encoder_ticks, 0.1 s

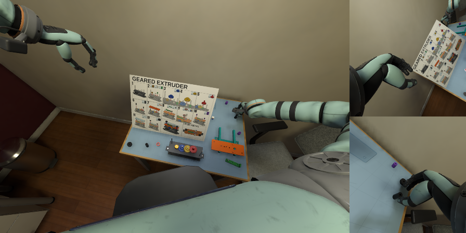R joints 34 80 -73 97 35 -50 116, 417 -487 52, 0 0 -100, 83 -56 0, 28, tips 12 19 105, 20 60 105, 6 60 106. L joints 90 77 -65 113 120 -70 30, 464 159 437, 1 0 -100, -66 75 -1, 20, tips 13 -23 105, 20 -56 105, 5 -56 105. Torso joints 304. Base. Head -13 54. Camera 97 -17 678, 51 -13 -85, -22 -98 1
2431,2956,1221,3147,2443,1479,3365,28,12,19,105,20,60,105,6,60,106,3072,2920,1313,3332,3409,1246,2389,20,13,-23,105,20,-56,105,5,-56,105,304,0,0,2048,1904,2667

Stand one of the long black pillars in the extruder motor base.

2422,2939,1223,3129,2428,1484,3371,17,12,25,105,20,55,105,6,54,106,3072,2919,1313,3331,3409,1246,2389,21,13,-23,105,20,-56,105,5,-55,105,304,0,0,2048,1904,2666
